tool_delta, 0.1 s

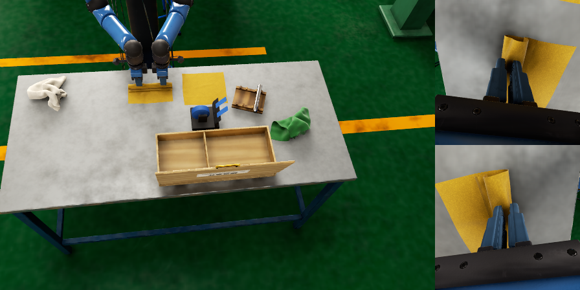R -265 1419 1099, 0 100 0, -11 0 99, 10. L -152 1419 1112, 0 100 0, 10 0 -99, 10. Base. Camera 2312, 7 88 48, 100 -8 0

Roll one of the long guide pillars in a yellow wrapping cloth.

R500494501500500500501 L500506501500500500501 B500500500
